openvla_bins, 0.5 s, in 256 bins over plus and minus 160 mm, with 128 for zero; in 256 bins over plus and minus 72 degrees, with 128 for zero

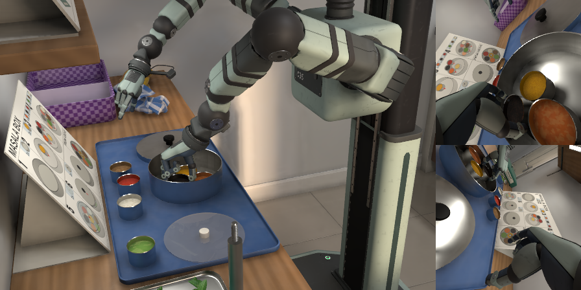R -258 -93 1422, -29 88 38, -24 32 -92, 48, tips 12 -2 105, 13 80 105, 5 37 62, -9 34 55. L -95 85 1199, 1 94 35, 95 10 -31, 35, tips 13 -6 105, 13 -70 105, 5 -37 52, -8 -36 47. Base. Camera 655, -4 -89 -44

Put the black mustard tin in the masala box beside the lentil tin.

128 128 128 128 128 128 149 128 128 128 128 128 128 128 128 128 128 128 128 129 132 130 128 128 128 62 128 128 128 128 128 128 128 128 128 128 128 128 128 128 128
